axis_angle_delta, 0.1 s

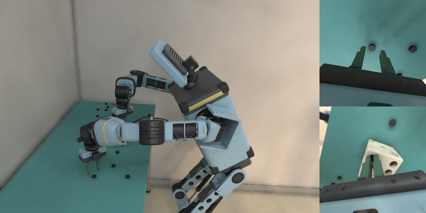R 469 -79 112, 0 0 -100, 81 58 0, 7. L 605 214 40, -1 0 -100, -87 -50 1, 36. Base. Camera 477 1219 786, -15 -91 -39, -99 14 5

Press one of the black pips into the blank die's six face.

right position: -0.2 -0.4 0.0; rotation: -0.45 0.86 0.24 0.5; gripper: 0.8
left position: 0.2 0.0 0.0; rotation: 0.38 0.92 -0.05 0.1
base: 0.0 0.0 0.0
